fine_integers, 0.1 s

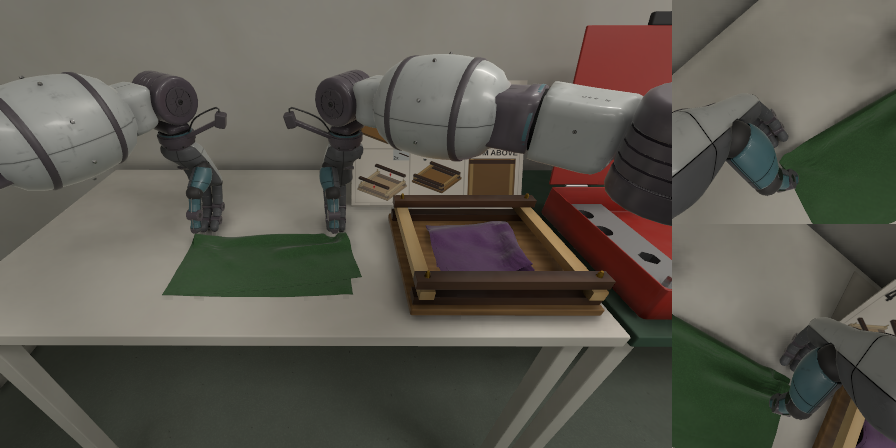R 824 3 37, -57 0 -82, 82 0 -57, 53, tips 21 21 153, 30 94 154, 6 94 154. L 825 280 37, -57 0 -82, -82 0 57, 52, tips 21 -21 153, 30 -94 154, 6 -94 154. Base. Head 0 35. Camera 268 0 432, 81 0 -58, 0 -100 0
82445,335,3683,-18821,-18726,5831,5271,2138,2096,15294,2989,9392,15373,561,9422,15361,82460,27958,3681,18741,-18738,-5953,5221,2142,-2107,15300,2999,-9377,15360,587,-9357,15380,0,0,0,-5,6195

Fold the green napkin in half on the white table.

82745,339,5183,-18693,-18813,5768,6044,2160,2085,15298,2982,10167,15383,661,10222,15461,82761,27867,5481,18668,-18829,-5981,6073,2156,-2062,15297,2994,-10158,15380,587,-10257,15380,13,1,-1,8,6195
